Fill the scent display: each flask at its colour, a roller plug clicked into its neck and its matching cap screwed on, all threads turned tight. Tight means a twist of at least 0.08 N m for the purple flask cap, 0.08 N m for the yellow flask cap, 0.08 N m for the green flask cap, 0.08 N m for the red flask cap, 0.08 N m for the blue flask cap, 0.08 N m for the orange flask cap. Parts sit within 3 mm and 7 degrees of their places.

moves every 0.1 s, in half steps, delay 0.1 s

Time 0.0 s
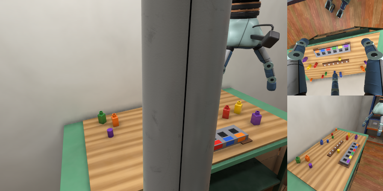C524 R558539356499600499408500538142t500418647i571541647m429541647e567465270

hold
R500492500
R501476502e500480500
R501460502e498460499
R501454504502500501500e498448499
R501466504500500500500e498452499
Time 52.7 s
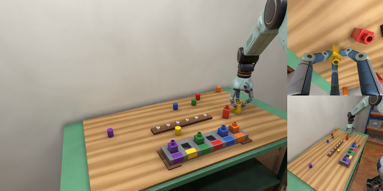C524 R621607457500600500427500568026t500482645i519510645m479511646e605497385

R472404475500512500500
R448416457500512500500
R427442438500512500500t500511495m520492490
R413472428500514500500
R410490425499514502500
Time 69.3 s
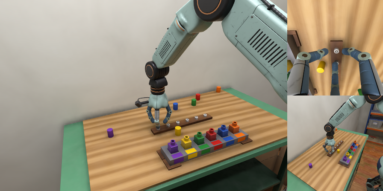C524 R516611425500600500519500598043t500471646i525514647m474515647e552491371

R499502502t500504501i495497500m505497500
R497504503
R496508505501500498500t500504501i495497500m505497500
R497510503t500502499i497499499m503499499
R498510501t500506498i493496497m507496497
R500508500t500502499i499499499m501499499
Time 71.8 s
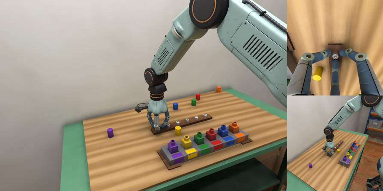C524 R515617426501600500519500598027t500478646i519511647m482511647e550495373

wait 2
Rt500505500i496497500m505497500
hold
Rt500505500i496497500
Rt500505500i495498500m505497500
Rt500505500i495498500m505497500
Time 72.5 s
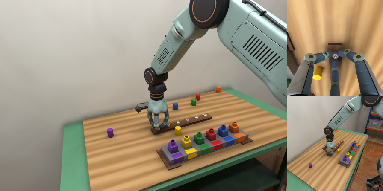C524 R515617426501600500519500598017t500484647i515508647m486508647e550495373

Rt500505500i495498500m505497500
Rt500501499i498498498m503499498
Rt500504497i494496496m507496495
Rt500507496i490494494m511494493
Rm510495495
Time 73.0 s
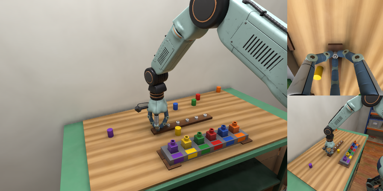C524 R515617426501600500519500598012t500486646i513507646m488506646e550495373

Rm509495495
hold
hold
R500476500t500511495i485492492m514492492
R501448498t500515492i480490488m519489488
R504418487
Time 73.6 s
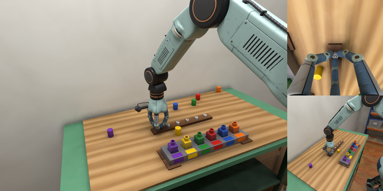C524 R515613426500600500519500598011t500487646i513507646m489506646e551492371

R509406471i481489487
R517412445
R523436419
R525464403
R528486396498500501500
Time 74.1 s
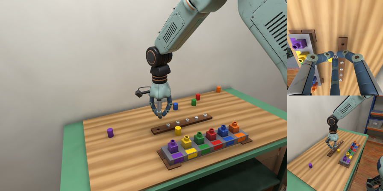C524 R519593412500600501519499598010t500487646i512507646m489506646e559474355

R530500394
R529506398
R522514421
R514520448
R505516476
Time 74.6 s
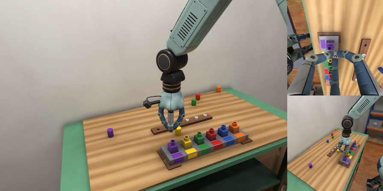C524 R526594387500600501519500598010t500487646i512507646m489506646e564466344

hold
R500502500
hold
hold
R500504500
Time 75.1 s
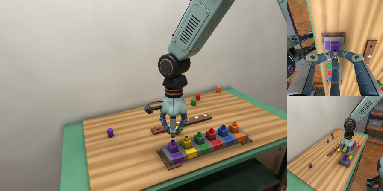C524 R527596385500600500519500598010t500487646i512507646m489506646e564466344

R499506498
R499508498
R500510500
R500510500
R500510500
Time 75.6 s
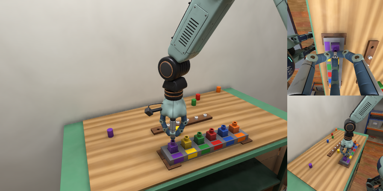C524 R526598385500600500519500598010t500487646i512507646m489506646e563467345

R500510500
R500510500
R500512500
R500512500
R500510500
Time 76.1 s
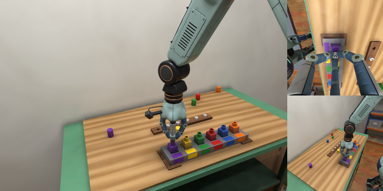C524 R527601385500600500519500598010t500487646i512507646m489506646e561468347

R500512500
R500514500
R498516499
R498518499
R500520500
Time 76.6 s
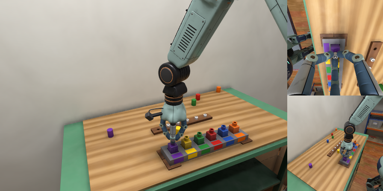C524 R527603385500600500519500598010t500488645i512507645m489506646e560469348

R500518500
R500522500
R499500502
hold
R498504499
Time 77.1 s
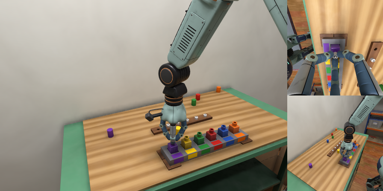C524 R527603385500600500519500598010t500487646i512507645m489506646e560469348

hold
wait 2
R501500498t500511495i485492492m515492491
R501498498t500504499i495497498m505497498
Rt500499500i501500500m499500500
R500496500t500497500i502501500m497502500
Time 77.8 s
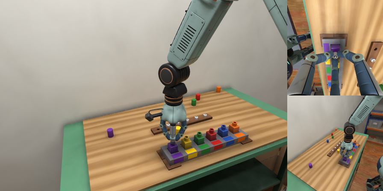C524 R527602385500600500519500598012t500487646i513507646m488506646e561469348

R500492500t500495499i504502499m496502499
R499484502t500493500i506504500m494504500
R500468508i504503500
R500456521i503502501
R502460555
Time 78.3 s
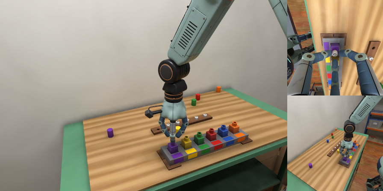C524 R526597386500600500519500598026t500479646i518511646m482510646e563467345

R504470589
R507484609501500498500
R506498611
R505512608
R505526602
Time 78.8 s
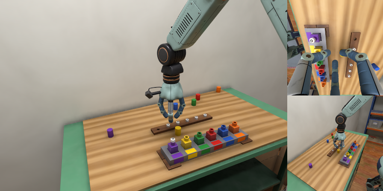C524 R528592411500600500519500598028t500478646i519511646m481511646e563474358

R505554585
R504576564
R502576536
R500562515
R499534502502498501500
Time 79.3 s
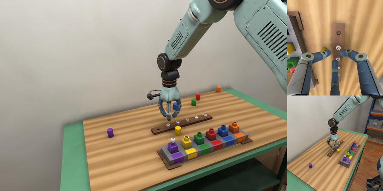C524 R529608429500600499519501598028t500478646i519511646m481511646e559488372

hold
hold
R500500500
R499502502
R496508507
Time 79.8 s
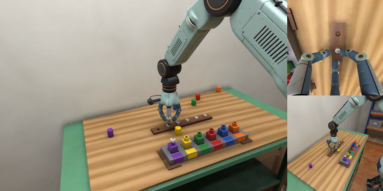C524 R529610429500600500518500598028t500478646i519511646m481511646e558489373

R491512510
R494516506
R497518503
R500520500
R500520500
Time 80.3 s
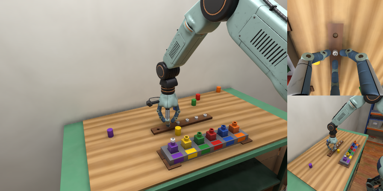C524 R527614430500600500518500598028t500478646i519511646m481511646e557492375

R500514500
R500508500
R500504500
hold
hold
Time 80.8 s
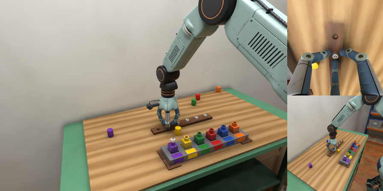C524 R527617430500600500518500598028t500478646i519511646m481511646e557494376

Rt500504500i497498500m504498500
hold
Rt500504500i496498500m504498500
Rt500504500i496498500m504498500
Rt500504500i496498500m504498500
Rt500504500i496498500m504498500
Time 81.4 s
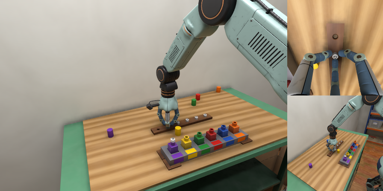C524 R527617430500600500518500598018t500484646i515509646m486508647e557494376

Rt500504500i496498500m504497500
Rt500501500i500499500m501499499
Rt500503498i496497497m505497497
Rt500506496i491495494m509495494
Rt500507496m510494494
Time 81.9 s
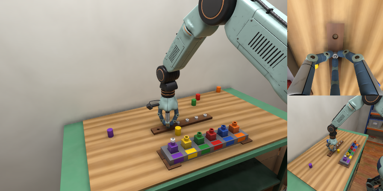C524 R527617430500600500518500598013t500486646i513507646m488507646e557494376

Rm509495495
hold
hold
R500476500t500510495i487492493m514492492
R501446496t500514492i482490489m518490488
R505418485t500515492m519489488
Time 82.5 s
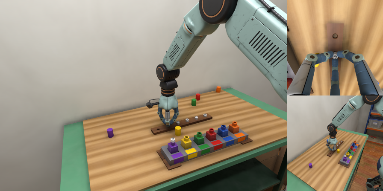C524 R528612430500600500518500598011t500487645i512507645m489506646e558490374

R509404471
R516414446t500514493i482490489
R524434420
R530464402
R534486395
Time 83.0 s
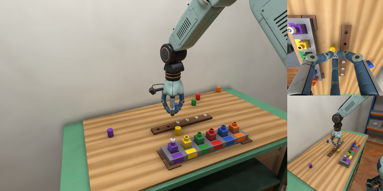C524 R533593413500600501518499598011t500487645i512507645m489506646e565472357

R535500393
R531506397
R524514420
R516520448
R507516477
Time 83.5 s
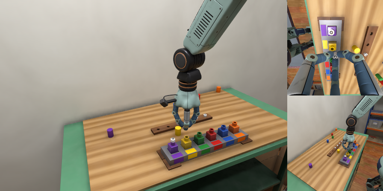C524 R540595390500600501518499598011t500487645i512507645m489506646e570464344

hold
hold
hold
hold
R499504502
R499508504
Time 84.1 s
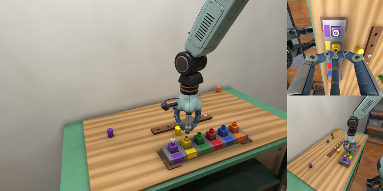C524 R540596389500600500518500598011t500487645i512507645m489506646e570465345

R499510502
R500510500
R502510501
R502510501
R500510500
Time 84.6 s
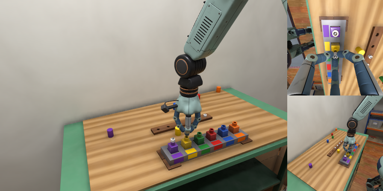C524 R540598390500600500518500598011t500487645i512507645m489506646e568466347

R500510500
R500510500
R500510500
R500510500
R500512500
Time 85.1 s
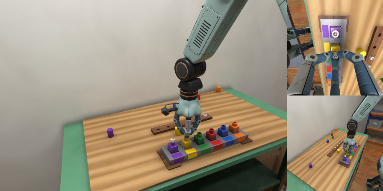C524 R540601390500600500518500598011t500487645i512507645m489506645e567467348

R500514500
R500516500
R500518500i481490489
R500520500m518490489
R500520500
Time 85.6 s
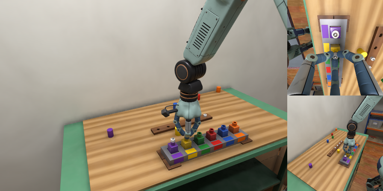C524 R540603390500600500518500598010t500487645i512507645m489506645e567468350

R500520500
R499500502
hold
hold
hold
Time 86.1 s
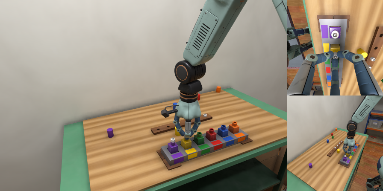C524 R540603390500600500518500598010t500487645i512507645m489506646e567468350

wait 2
R499502498t500512494i484491491m516491490
R499498498t500505498i493496497m507496497
R500498500t500499500i501500500m499500500
R500498500t500497500i502501500m498501500
R500492500t500496500i504502500m496502500
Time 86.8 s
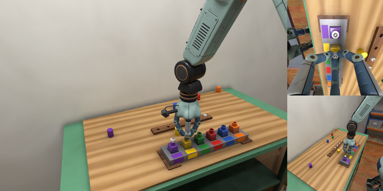C524 R540602390500600500518500598014t500486646i513508646m487507646e567468349

R499484502t500494500i505503500m494504500
R500468508
R502458521t500496500
R503460553
R500470588
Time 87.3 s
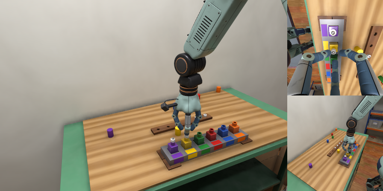C524 R540595393500600500518500598027t500479646i518511646m481511646e570466347

R501484607t500499501
R502498609
R502512605
R501526601
R502554584
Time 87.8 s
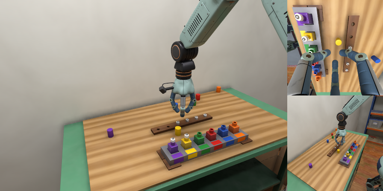C524 R541594421500600499518501598028t500478647i519511646m481511646e568476363

R502578563
R502578536
R500560515502502501500
R499532502
hold
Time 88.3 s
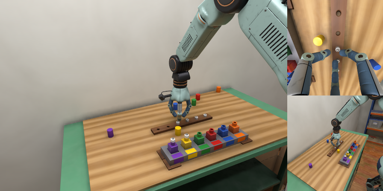C524 R541610433500600499519501598028t500478647i519511646m481511646e565488375

R498502499
hold
hold
R494504505
R491510510
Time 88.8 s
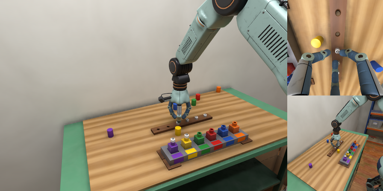C524 R541611433500600500519500598028t500478647i519511646m481511646e564489375

R493516508
R497520503
R499520502
R500518500
R500514500
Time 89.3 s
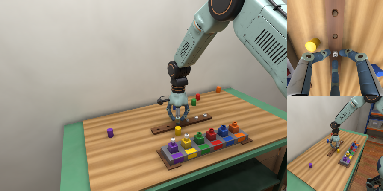C524 R539616435500600500519500598028t500478647i519511646m481511646e563492378

R500508500
R500504500
hold
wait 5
R500498500
hold
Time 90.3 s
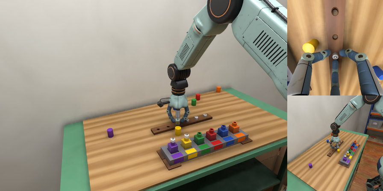C524 R539617435500600500519500598028t500478647i519511646m481511646e563493378

hold
hold
Rt500506500i497498501m504498501
hold
Rt500506500i496498500m504498500
Rt500506500i495497500m505497500
